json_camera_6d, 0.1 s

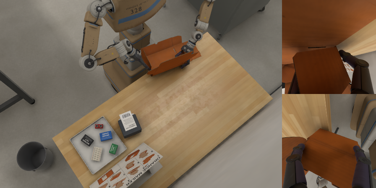R 20 -213 1698, 53 35 77, -46 -65 61, 126, tips 0 -74 146, 0 74 147. L 271 -213 1792, -47 80 36, 73 59 -35, 31, tips 0 33 146, 0 -15 141. Base. Camera 1613, 3 -35 -94
{"right": {"position": [0.020, -0.213, 1.698], "rotation": [-0.714, 0.676, 0.185, -0.457, -0.649, 0.608], "gripper": 0.126, "thumb": [0.000, -0.074, 0.146], "index": [0.000, 0.074, 0.147]}, "left": {"position": [0.271, -0.213, 1.792], "rotation": [0.494, -0.092, 0.865, 0.729, 0.587, -0.354], "gripper": 0.031, "thumb": [0.000, 0.033, 0.146], "index": [0.000, -0.015, 0.141]}, "base": [0.000, 0.000, 0.000]}

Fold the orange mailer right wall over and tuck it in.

{"right": {"position": [0.031, -0.203, 1.697], "rotation": [-0.721, 0.674, 0.160, -0.464, -0.642, 0.610], "gripper": 0.126, "thumb": [0.000, -0.073, 0.147], "index": [0.000, 0.074, 0.147]}, "left": {"position": [0.267, -0.214, 1.799], "rotation": [0.494, -0.094, 0.864, 0.728, 0.588, -0.352], "gripper": 0.077, "thumb": [0.000, 0.044, 0.146], "index": [0.000, -0.062, 0.145]}, "base": [0.000, 0.000, 0.000]}
